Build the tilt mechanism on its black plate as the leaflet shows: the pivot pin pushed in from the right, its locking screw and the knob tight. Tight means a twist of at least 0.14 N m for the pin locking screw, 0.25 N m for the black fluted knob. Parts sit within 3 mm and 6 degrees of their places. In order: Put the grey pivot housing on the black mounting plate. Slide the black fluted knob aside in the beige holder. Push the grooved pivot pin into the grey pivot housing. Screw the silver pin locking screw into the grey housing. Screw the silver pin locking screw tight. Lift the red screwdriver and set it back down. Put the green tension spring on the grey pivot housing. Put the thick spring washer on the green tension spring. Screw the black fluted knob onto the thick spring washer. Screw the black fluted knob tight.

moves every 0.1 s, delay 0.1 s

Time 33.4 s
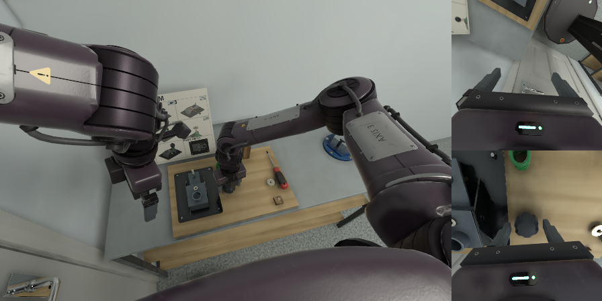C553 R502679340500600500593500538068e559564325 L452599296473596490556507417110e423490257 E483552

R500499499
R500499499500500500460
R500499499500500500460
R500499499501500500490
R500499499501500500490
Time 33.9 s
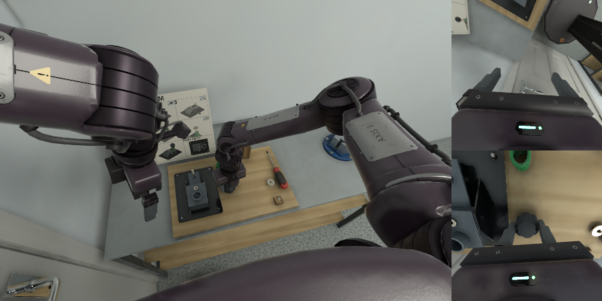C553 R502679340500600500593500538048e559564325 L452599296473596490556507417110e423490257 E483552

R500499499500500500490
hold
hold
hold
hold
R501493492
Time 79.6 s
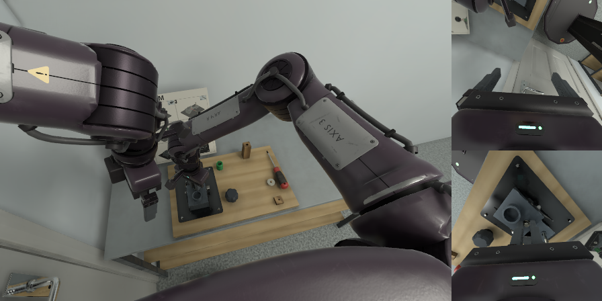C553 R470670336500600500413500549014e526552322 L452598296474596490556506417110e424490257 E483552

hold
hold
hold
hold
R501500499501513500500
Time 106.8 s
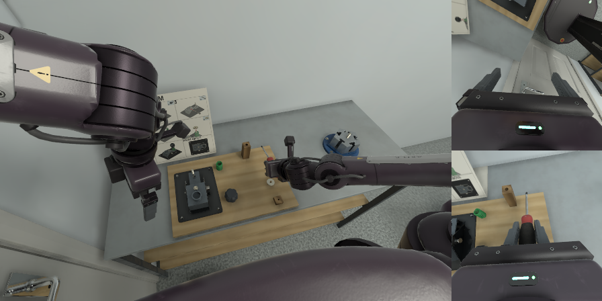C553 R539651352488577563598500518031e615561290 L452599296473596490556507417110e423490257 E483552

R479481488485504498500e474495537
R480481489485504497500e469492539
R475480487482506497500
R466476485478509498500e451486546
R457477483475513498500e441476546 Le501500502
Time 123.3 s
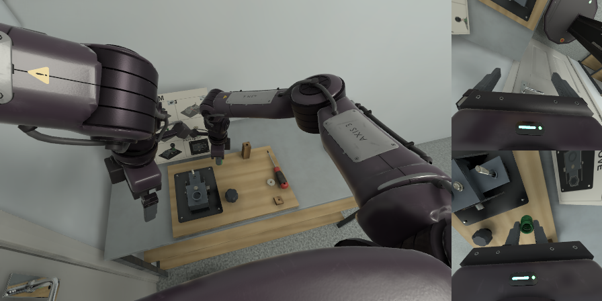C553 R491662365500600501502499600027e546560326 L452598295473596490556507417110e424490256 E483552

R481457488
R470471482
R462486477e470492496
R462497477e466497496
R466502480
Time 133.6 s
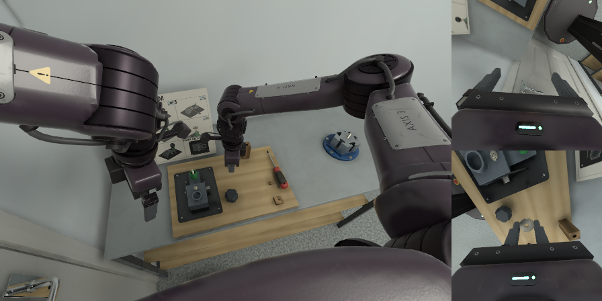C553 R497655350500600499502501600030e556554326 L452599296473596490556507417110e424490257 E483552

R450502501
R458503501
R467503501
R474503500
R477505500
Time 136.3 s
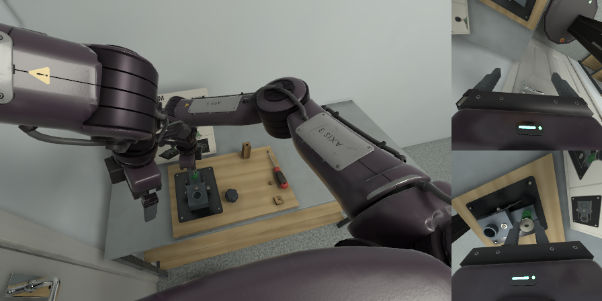C553 R466664351500600500502500600030e527563322 L452599296474596490556507417110e424490257 E483552

R501504499
R501502498
hold
hold
R501505499
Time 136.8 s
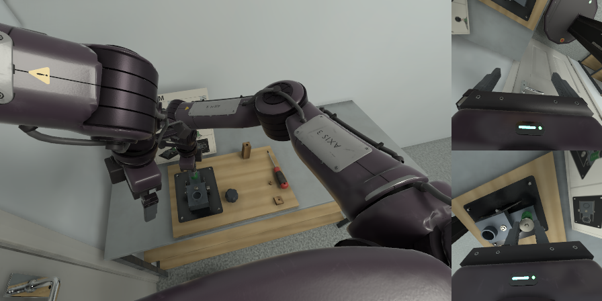C553 R466666351500600501503499600030e527564321 L452599296474596490556507417110e424490257 E483552

R501510499
R501507498
hold
hold
R500501499499500500514
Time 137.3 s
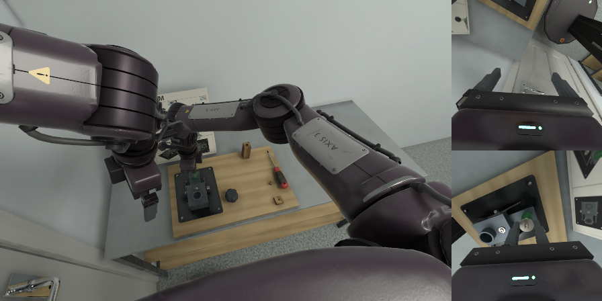C553 R466668351500600501503499600030e526565321 L452599296474596490556507417110e424490257 E483552

hold
hold
hold
R501501498
hold
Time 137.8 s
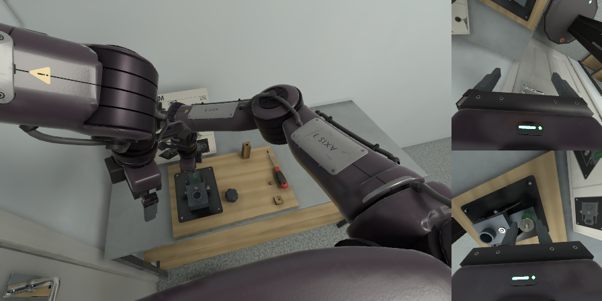C553 R466669351500600500503500600044e525565321 L452599296474596490556506417110e424490257 E483552

R501492499
R501480498
R508472495500500500524
R519472490500501500500
R531478483500503500500e541483510
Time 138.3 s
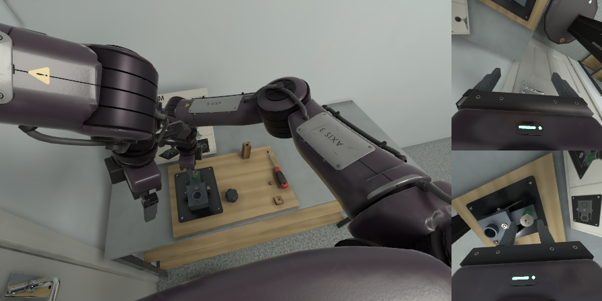C553 R469660350500600500503500600044e533559324 L452599296474596490556506417110e424490257 E483552

R543486477500503500500e549487509
R549494474500503500500e553494505
R550501473500504500500e550499501
R547506474499504500500e546502497
R540511477499503500500e538505495
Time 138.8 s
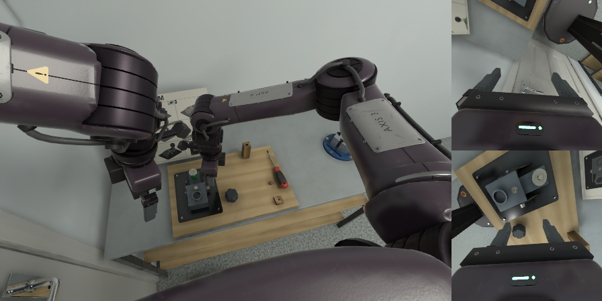C553 R492656338500600501509499600068e561556326 L452598296473596490556507417110e423490257 E483552

R532518482500503500500e526508495
R523525487
R513524492
R506520496
R501513498
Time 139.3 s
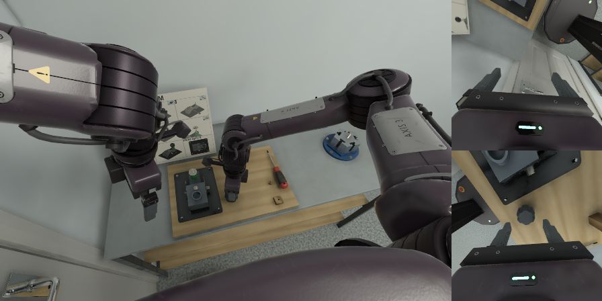C553 R506667331500600501513499599068e569561324 L452598296473596490556507417110e423490257 E483552

R500507498
R499502499
hold
hold
hold
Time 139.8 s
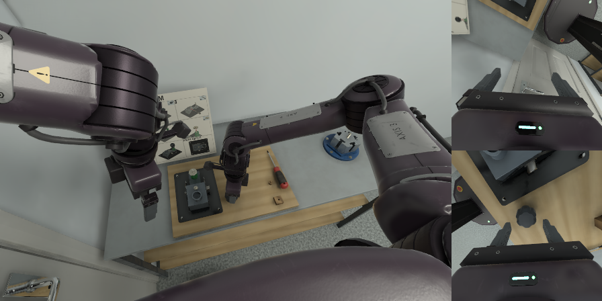C553 R506670331500600501513499599068e569562324 L452598296473596490556507417110e423490257 E483552

hold
hold
R499500499
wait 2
R500499499
hold
R500500499
R498508499
R496516499499499499500
R496518499
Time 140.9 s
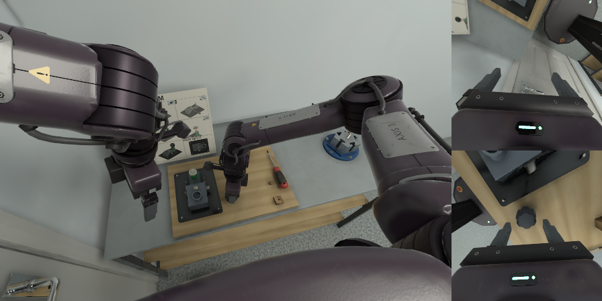C553 R505673331500600500513500599068e566564324 L452598296473596490556507417110e423490257 E483552

R498516499
R500509499
R500502499
hold
R500499498500500500460
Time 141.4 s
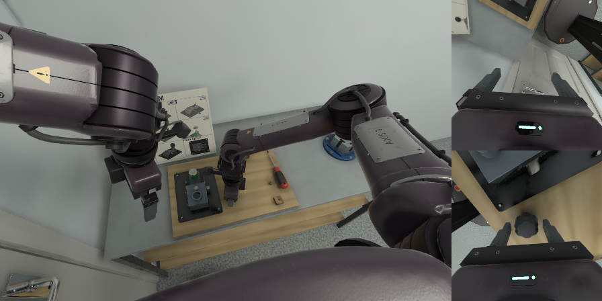C553 R504679331500600500512500599068e565567324 L452598296473596490556507417110e424490257 E483552

R500499499500500500460
R500500499500500500460
hold
R500499499501500500460
R500499499501500500490
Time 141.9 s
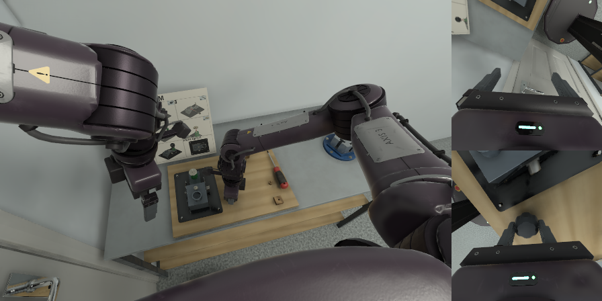C553 R504679331500600500512500599048e565567324 L452598296473596490556507417110e424490257 E483552

R500499499500500500490
R500499499500500500490
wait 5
R500482499
R499464499500499500500
R494451502500496500500
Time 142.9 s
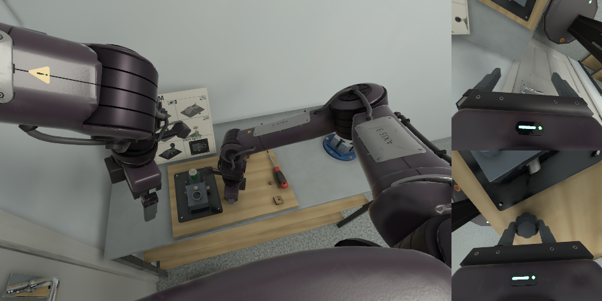C553 R504674331500600500512500599048e567563324 L452598296473596490556506417110e424490257 E483552

R488446505500492500500
R475450512500483500500
R462461519500473499500e464474507
R451478525500465499500
R446492527500462500500
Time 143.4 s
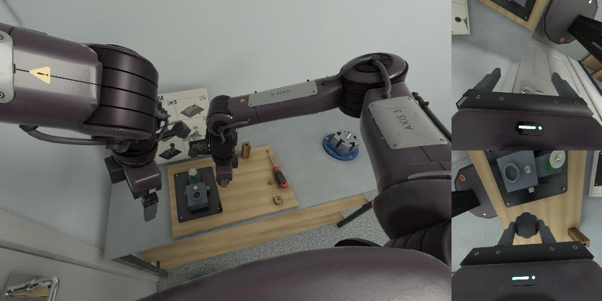C553 R491650338500600500479500598048e554550327 L452599296473596490556507417110e423490257 E483552

R450500525500465500500
R458503521501470500500
R469506516501476501500
R478509512501482501500
R488514507500489500500
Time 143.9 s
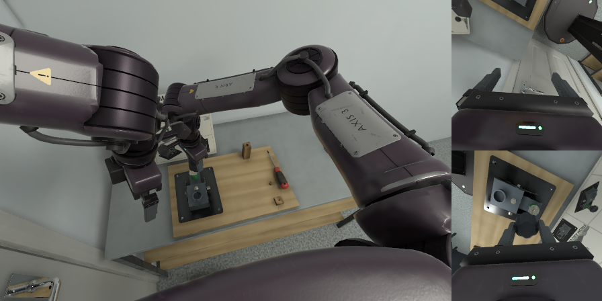C553 R469652350500600500429500571048e530551323 L452599295474596490556507417110e424490257 E483552

R495516502500495500500
R499511500
hold
hold
hold
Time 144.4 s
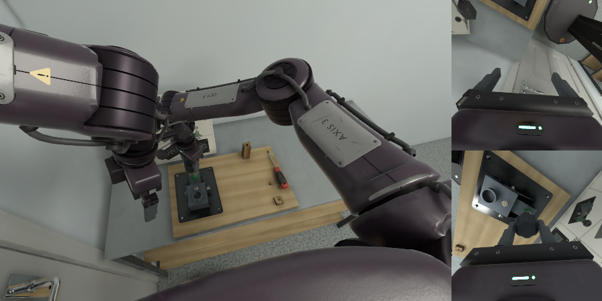C553 R466657351500600500424500565048e526554322 L452599296474596490556507417110e424490257 E483552

hold
hold
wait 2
R502499498
hold
R501499499
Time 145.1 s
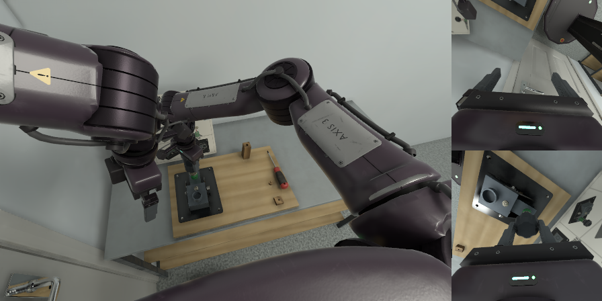C553 R466657351500600500424500565048e527554322 L452599296474596490556506417110e424490257 E483552

hold
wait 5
R501501499
R501504499
R501505499
R501504499
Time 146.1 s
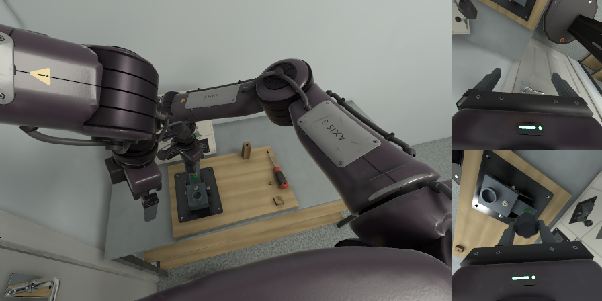C553 R466659351500600500424500565048e526555322 L452599296474596490556507417110e424490257 E483552

hold
hold
hold
R501502499
R501505499
hold
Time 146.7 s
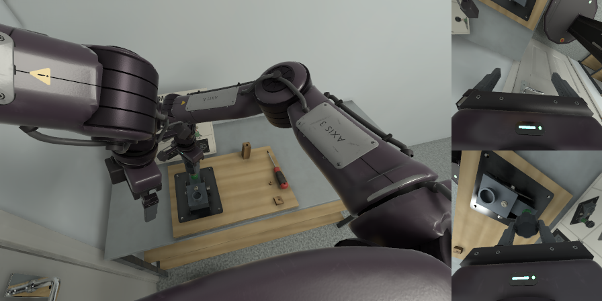C553 R466661352500600500424500565048e525556322 L452599296474596490556507417110e424490257 E483552

R501500499501504501500
R501500499501522501500
R501500499501543501500
R501501499501552501500
R501501499501554501500
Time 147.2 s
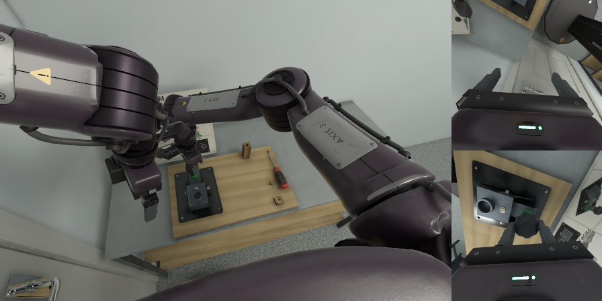C553 R466661351500600500459500591048e527560322 L452599296474596490556506417110e424490257 E483552

R501500499501554500500
R501500499501554500500
R501500499501553500500
R501501500501553500500
R501501500501553500500
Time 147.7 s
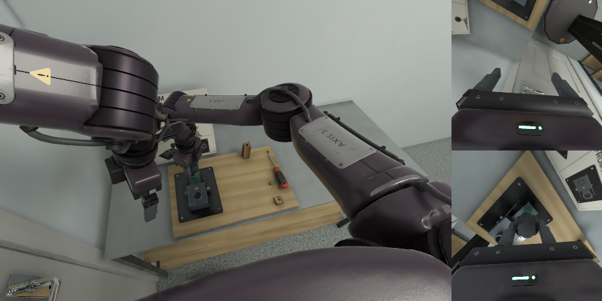C553 R466661351500600499555500583048e529567322 L452599296474596490556507417110e424490257 E483552

R501501500501554500500
R501501500501554500500
R501501500501554499500
R501501500500553499500
R502501500500553499500e496503498
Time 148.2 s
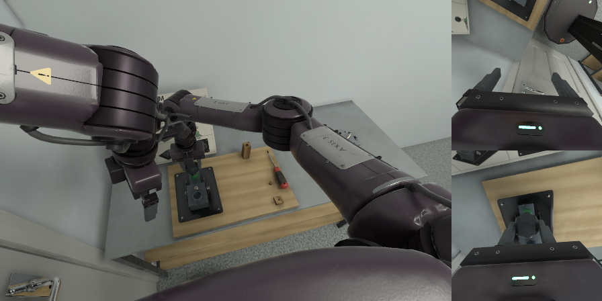C553 R466661351500600499600500496048e530573321 L452599296474596490556507417110e424490257 E483552

R502501500500554499500
R502501500500554499500e495499499
R502501500500553499500
R502501500500553499500e495500498
R502501500500554499500
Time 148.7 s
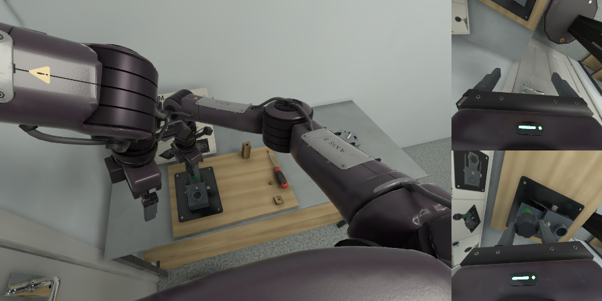C553 R466661352499600500550500413048e530573321 L452599296474596490556507417110e424490257 E483552

R502501499500554499500e495499499
R502501499500553500500
R502501499499553500500e497500499
R502501499499554500500e497498499
R502501499500553500500e497499499
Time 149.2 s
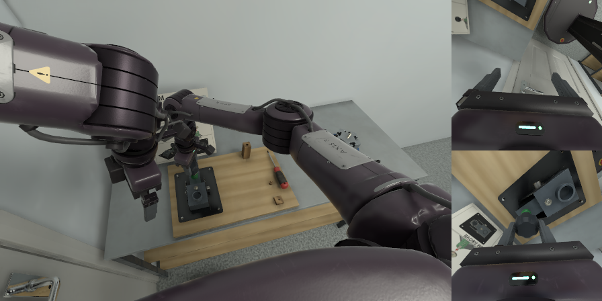C553 R466661352500600500453500412048e530573321 L452599296474596490556507417110e424490257 E483552

R502501499500551500500e497499499
R502501499499546500500
R502501499500528500500
hold
hold
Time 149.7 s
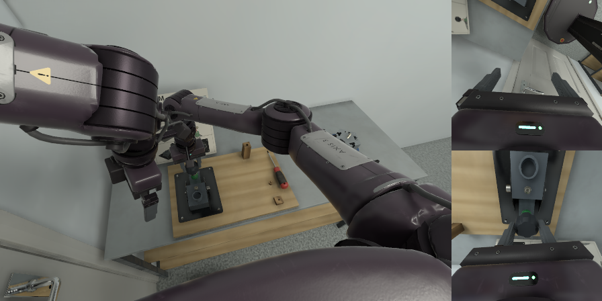C553 R466661352500600500406500467048e530573320 L452599296474596490556507417110e424490257 E483552

hold
R502501499500500500510
hold
hold
hold
hold
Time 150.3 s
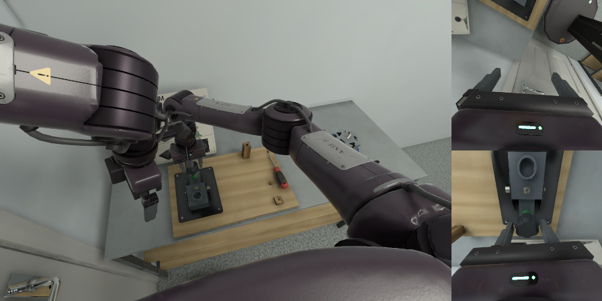C553 R466662352500600500405500468058e530574320 L452599296474596490556506417110e424490257 E483552

hold
R500498498500487501500
R500498498500465500500
R501499498500450500500
R501499499500446500500
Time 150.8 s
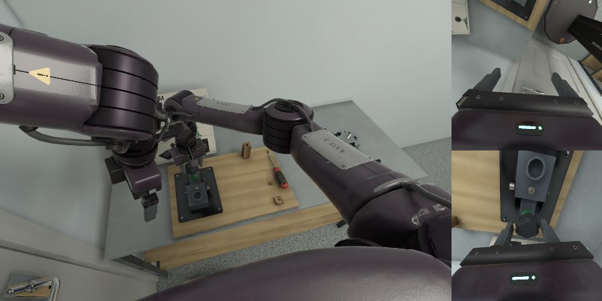C553 R466661351500600500422500437058e530572321 L452599296473596490556507417110e424490257 E483552

R501499499500446500500e494487502
R500499498500446500500
R501499499500445500500
R501499499500445500500
R501499499500446500500
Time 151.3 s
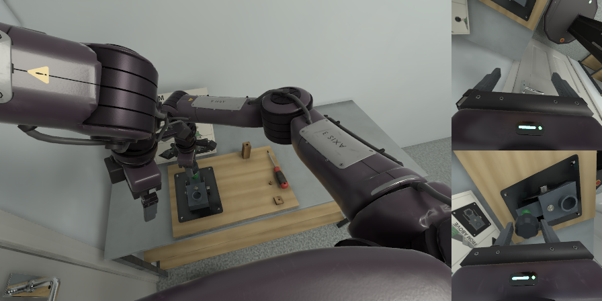C553 R466661351500600499515499401058e528565322 L452598296474596490556507417110e424490257 E483552

R501498499500446500500
R501499498500445500500e493486499
R500499498500445500500
R500499499500446500500
R501499499500446501500
